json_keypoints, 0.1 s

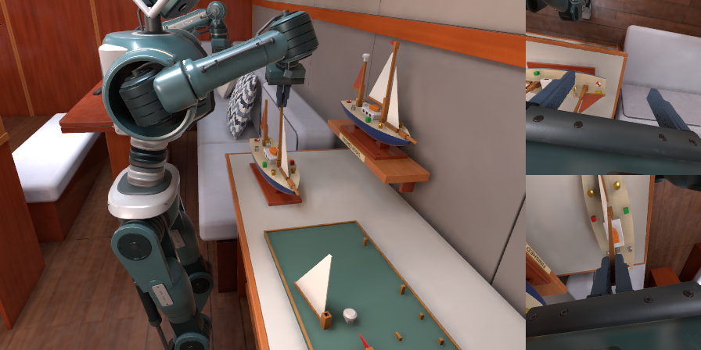R 371 173 320, -3 26 -97, -99 -14 -1, 7. L 174 458 360, 1 -1 -100, 0 100 -1, 110. Base. Camera 197 -957 629, 9 89 -44, 100 -9 2
{"right": {"points": [374.2, 142.4, 435.7, 384.2, 175.3, 320.0, 357.3, 171.6, 319.8]}, "left": {"points": [173.2, 459.2, 480.2, 174.0, 522.8, 359.5, 173.9, 392.8, 361.0]}, "base": [0.0, 0.0, 0.000]}

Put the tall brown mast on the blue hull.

{"right": {"points": [374.3, 142.4, 430.7, 380.7, 174.8, 314.9, 360.8, 172.0, 314.7]}, "left": {"points": [173.1, 459.1, 480.1, 173.8, 522.7, 359.3, 173.7, 392.7, 360.8]}, "base": [-0.1, 0.2, 0.000]}
